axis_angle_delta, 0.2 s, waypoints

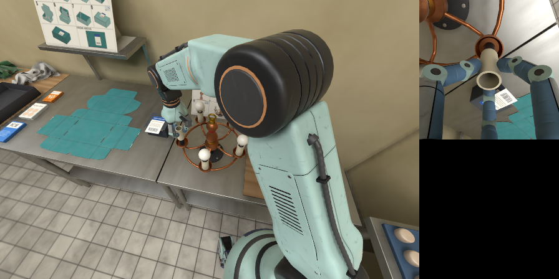R 460 304 1048, -1 -1 -100, -11 99 -1, 24, tips 0 -20 146, 17 10 146, -18 10 146. Base. Head -4 54. Camera 43 205 1547, 59 -4 -81, -7 -100 0

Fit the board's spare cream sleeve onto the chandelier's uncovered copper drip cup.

position: 0.0 0.0 -2.6; gripper: 0.9; thumb: 0.0 0.8 -0.4; index: -1.2 -0.7 -0.6; middle: 1.2 -0.6 -0.5
base: 0.0 0.0 0.0
